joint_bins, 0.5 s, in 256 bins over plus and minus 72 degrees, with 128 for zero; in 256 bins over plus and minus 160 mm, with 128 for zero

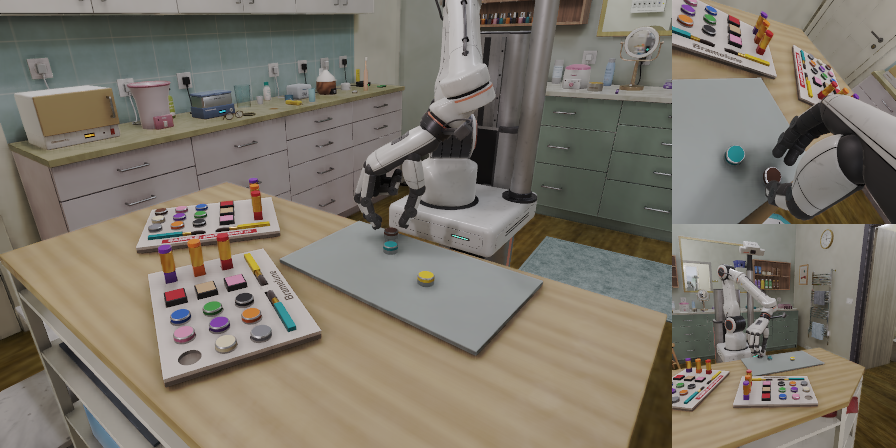R joints -31 -16 141 -64 73 92, 408 50 54, 1 -1 -100, 53 -85 1, 34, tips 21 39 176, 33 94 178, 9 94 178, -14 57 94, -30 55 85. Torso joints 423. Base. Camera 1120 524 421, -69 -60 -40, -65 76 -3

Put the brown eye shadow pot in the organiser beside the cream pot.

127 129 129 128 128 130 64 128 128 128 128 128 128 128 128 128 128 128 128 128 128 128 128 128 128 128
